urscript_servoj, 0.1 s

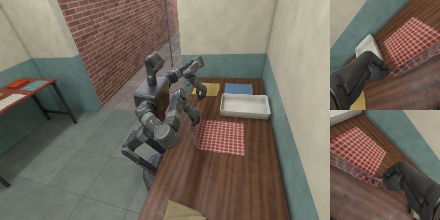R joints 107 47 -76 141 84 -102 91, 325 -145 226, -14 -4 -99, 99 -1 -14, 0, tips 16 56 118, 22 59 127, 3 49 122, -12 50 122, -28 51 109. L joints 107 47 -77 141 84 -101 90, 326 142 225, -14 3 -99, -99 0 14, 0, tips 14 -45 124, 22 -51 126, 4 -50 127, -13 -47 122, -27 -49 110. Torso joints 253. Base. Camera 523 -1017 986, -32 75 -58, 94 30 -13
servoj([1.8667, 0.8244, -1.3314, 2.4548, 1.4711, -1.7726, 1.5832]) # right
rq_move(255) # right
set_thumb([0.016, 0.056, 0.118]) # right
set_index([0.022, 0.059, 0.127]) # right
set_middle([0.003, 0.049, 0.122]) # right
set_ring([-0.012, 0.050, 0.122]) # right
set_little([-0.028, 0.051, 0.109]) # right
servoj([1.8719, 0.8239, -1.3409, 2.4536, 1.4682, -1.7558, 1.5786]) # left
rq_move(255) # left
set_thumb([0.014, -0.045, 0.124]) # left
set_index([0.022, -0.051, 0.126]) # left
set_middle([0.004, -0.050, 0.127]) # left
set_ring([-0.013, -0.047, 0.122]) # left
set_little([-0.027, -0.049, 0.110]) # left
set_torso([0.253])
set_base([0.000, 0.000, 0.0000])

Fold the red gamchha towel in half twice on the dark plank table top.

servoj([1.8714, 0.8226, -1.3277, 2.4330, 1.4706, -1.7737, 1.5624]) # right
set_thumb([0.019, 0.071, 0.108]) # right
set_index([0.020, 0.036, 0.116]) # right
set_middle([0.004, 0.046, 0.121]) # right
set_little([-0.028, 0.052, 0.109]) # right
servoj([1.8796, 0.8220, -1.3344, 2.4296, 1.4729, -1.7580, 1.5564]) # left
set_thumb([0.019, -0.078, 0.105]) # left
set_index([0.018, -0.029, 0.115]) # left
set_middle([0.005, -0.039, 0.120]) # left
set_little([-0.028, -0.050, 0.110]) # left
